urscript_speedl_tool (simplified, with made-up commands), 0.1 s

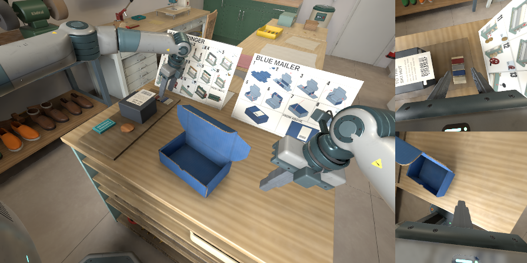R 202 425 258, -24 95 20, 91 29 -29, 0. L -124 512 814, -30 94 18, 52 0 85, 63. Base. Camera 576, 4 69 72, 100 -6 0

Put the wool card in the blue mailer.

right: speedl(in_tool([0.000, 0.000, 0.000, 0.00, 0.00, 0.00]), a=5)
right: rq_move(255)
left: speedl(in_tool([-0.038, -0.025, 0.075, 0.00, 0.00, 0.00]), a=5)
left: rq_move(130)
set_base([0.000, 0.000, 0.00])
